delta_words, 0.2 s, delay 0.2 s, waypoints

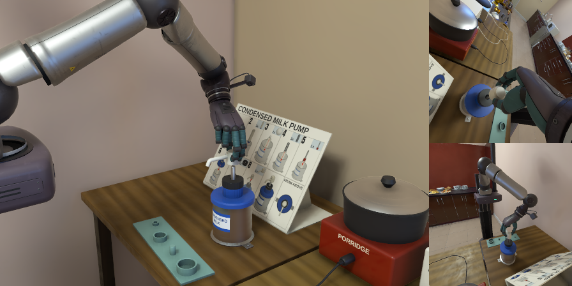R 46 404 1091, 0 100 0, 36 0 -93, 27, tips 15 26 124, 24 68 126, 5 67 125, -10 42 56, -22 41 51. Base. Camera 644, 0 33 95, 100 0 0

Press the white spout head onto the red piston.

R down 7 close 14t504540481i497476492m500480491r500500500l501499501 B499500500
